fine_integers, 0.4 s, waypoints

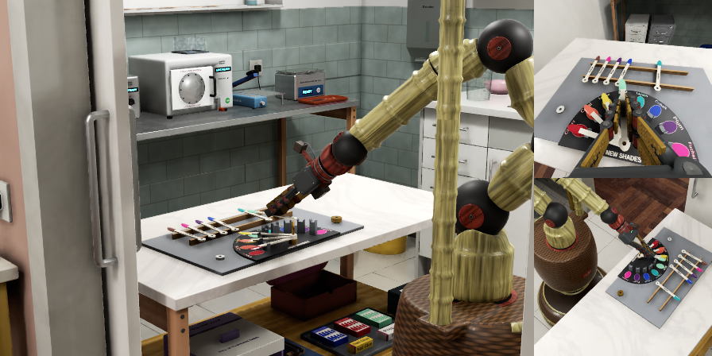R 512 181 92, 73 23 -64, 30 -95 0, 10. Camera -993 1401 648, 76 -61 -24, -63 -78 -1
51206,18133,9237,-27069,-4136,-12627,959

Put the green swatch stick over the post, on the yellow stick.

51185,18128,9035,-27202,-4023,-12469,611
